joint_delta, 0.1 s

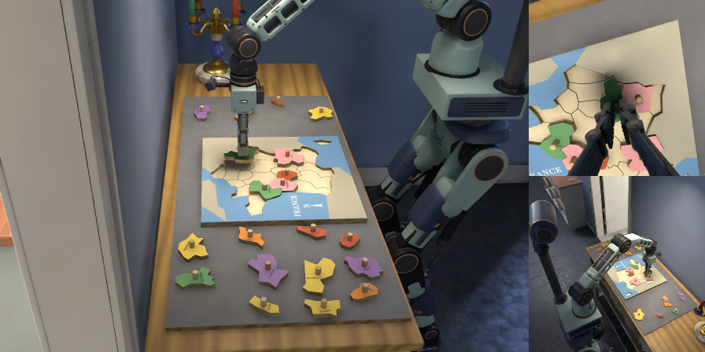R joints -15 55 2 71 -2 53 18, 620 174 874, 0 0 -100, -1 -100 0, 10. Torso joints 385. Base. Camera 692 1477 1650, -8 -83 -55, -100 8 3

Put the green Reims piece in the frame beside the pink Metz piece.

R496502497508497488504490
